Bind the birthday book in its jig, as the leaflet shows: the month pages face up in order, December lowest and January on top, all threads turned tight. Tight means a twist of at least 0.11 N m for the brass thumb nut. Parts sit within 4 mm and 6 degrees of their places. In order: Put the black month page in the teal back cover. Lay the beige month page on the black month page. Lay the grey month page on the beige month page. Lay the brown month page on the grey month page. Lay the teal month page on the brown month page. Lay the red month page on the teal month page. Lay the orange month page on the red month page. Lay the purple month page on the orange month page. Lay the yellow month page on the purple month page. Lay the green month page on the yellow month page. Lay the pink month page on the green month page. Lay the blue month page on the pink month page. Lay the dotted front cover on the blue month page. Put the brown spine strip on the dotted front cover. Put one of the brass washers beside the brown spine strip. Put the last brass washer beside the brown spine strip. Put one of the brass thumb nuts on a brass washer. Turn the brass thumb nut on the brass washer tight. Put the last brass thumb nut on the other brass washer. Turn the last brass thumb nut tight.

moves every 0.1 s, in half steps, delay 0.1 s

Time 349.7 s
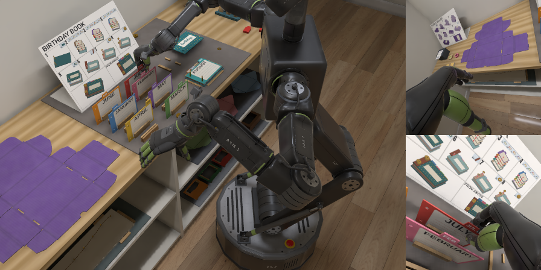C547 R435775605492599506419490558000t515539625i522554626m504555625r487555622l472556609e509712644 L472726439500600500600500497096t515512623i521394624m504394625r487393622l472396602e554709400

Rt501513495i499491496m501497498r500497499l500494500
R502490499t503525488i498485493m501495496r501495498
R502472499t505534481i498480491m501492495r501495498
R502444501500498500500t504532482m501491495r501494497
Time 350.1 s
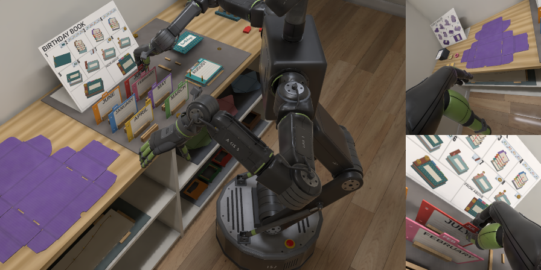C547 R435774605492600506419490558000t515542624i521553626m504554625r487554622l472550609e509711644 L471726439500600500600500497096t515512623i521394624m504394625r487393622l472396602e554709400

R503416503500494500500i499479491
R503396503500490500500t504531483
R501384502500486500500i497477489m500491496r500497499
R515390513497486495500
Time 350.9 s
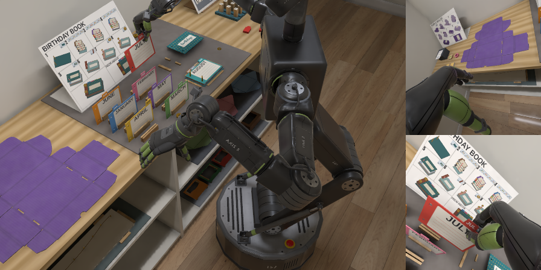C547 R443739610502600499412503548000t516543624i522554626m505553625r487552621l472549609e520698652 L472726439500600500600500497096t515512623i521394624m504394625r487393622l472396602e554708400

R590498578474504459500
R587506573475504457500
R582516563473504457500
R575530551473504457500
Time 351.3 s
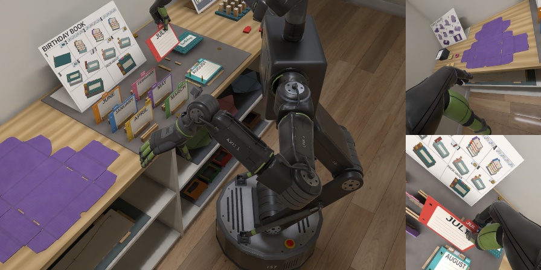C547 R465739627535591477421542546000t516543624i522554626m505553625r487552621l472549609e536702661 L472725439500600500600500497096t515512623i521394624m504394625r487393622l472396602e554709400

R565546540475504457500
R558560531477504458500
R552570521477504458500t502530484
R548576514475504457500e494518498
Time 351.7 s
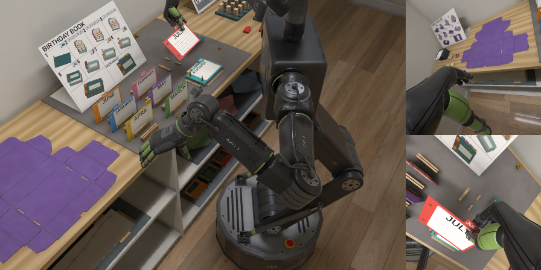C547 R479749635560570460441572537000t516543624i522554626m505553625r487552621l472549609e539707663 L472725439500600500600500497096t515512623i521394624m504394625r487393622l472396602e554709400

R547580511475504457500
R545580511476504460500
R547582510476504460500
R543572508477502464500
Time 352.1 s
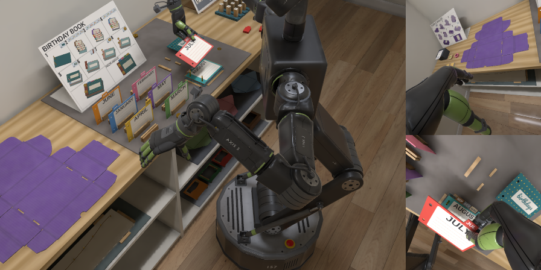C547 R490765637576539448468592523000t516543624i522554626m505553625r487552621l472549609e535712662 L472725439500600500600500497096t515512623i521394624m504394625r487393622l472396602e554709400

R536556506481502472500
R524536503489502482500
hold
R502500499501500498500
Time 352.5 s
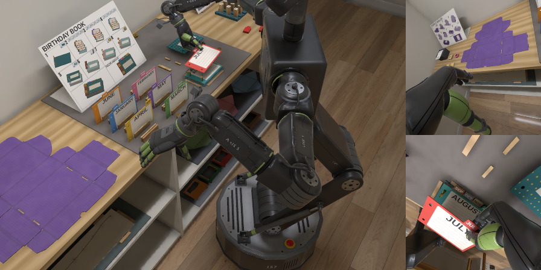C547 R496776638580517443487598511000t516543624i522554626m505553625r487552621l472549609e532717660 L471725440500600500600500497096t515512623i521394624m504394625r487393622l472396602e554709400

hold
R502498501
R502502501502500501500
R502510501505502497500
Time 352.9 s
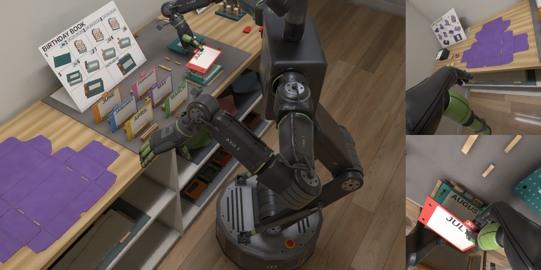C547 R496776638580517443487598512000t516543624i522554626m505553625r487552621l472549609e532717660 L472725439500600500600500497096t515512623i521394624m504394625r487393622l472396602e554709400

R504516499507504496500
R504518499507504496500
R504514499506502495500
R502506501t501530484
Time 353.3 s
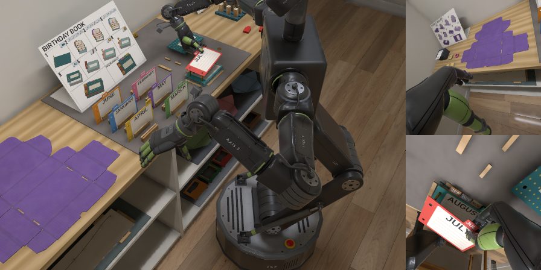C547 R497779638580518442491598517000t516543624i522554626m505553625r487552621l472549609e531719660 L472725439500600500600500497096t515512623i521394624m504394625r487393622l472396602e554709400

hold
hold
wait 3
R503496497i497476488r501498500
hold
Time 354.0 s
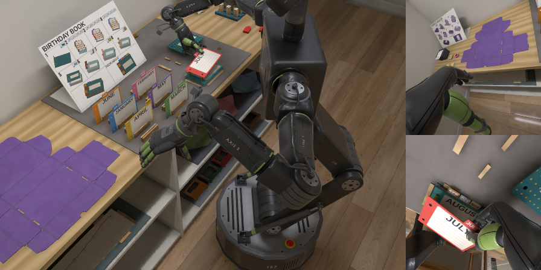C547 R497780638580517442491598518000t516543624i522553626m505553625r487552621l472549609e531719660 L472725439500600500600500497096t515512623i521394624m504394625r487393622l472396602e554709400

hold
hold
R500498500
R500502500
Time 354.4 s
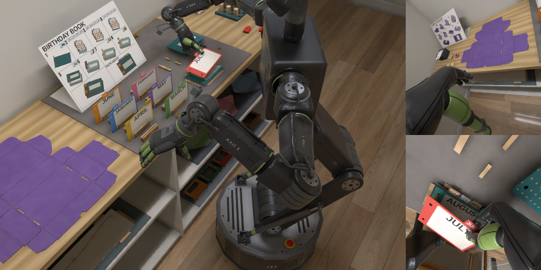C547 R497780638580517442491598518000t516542624i521553626m505553625r488552622l472549609e531719660 L472725439500600500600500497096t515512623i521394624m504394625r487393622l472396602e554709400

R500504500
R502506501
R502506499
R502506499502500499500
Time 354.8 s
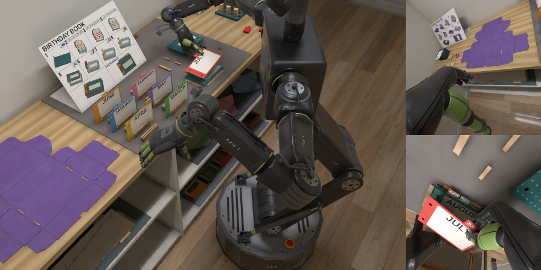C547 R496781638580517442491598518000t516542624i521553626m505553625r488552622l472549609e530719659 L472726439500600500600500497096t515512623i521394624m504394625r487393622l472396602e554709400

R502506499506500495500
R504506501508500494500
R502506501508500494500
R502506499508500494500
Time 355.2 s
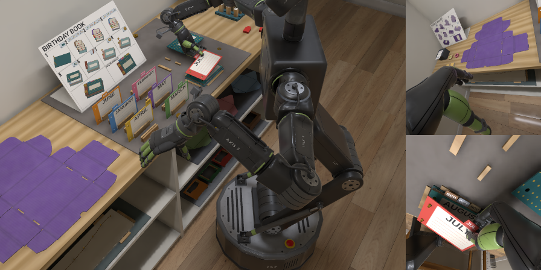C547 R496783638581517443495597522000t516542624i521553626m505553625r488552622l472549609e529720658 L472726439500600500600500497096t515512623i521394624m504394625r487393622l472396602e554709400

R502506499508500494500t500530484r500496498
R501504498507500496500
R501502498505500497500
hold
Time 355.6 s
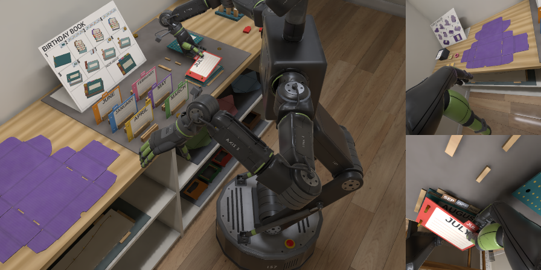C547 R496784637581517444499596527000t515542624i521553626m505553625r487552622l472549609e527720657 L472726439500600500600500497096t515512623i521394624m504394625r487393622l472396602e554709400

hold
R502498501512500495500t500516494i499488495m500496498r501498499
R502496499523500492500t499500500i500499500m500499500r501500500
R502494499523500498500t500498500i500503500m500502500r500502500l500502500e498484501
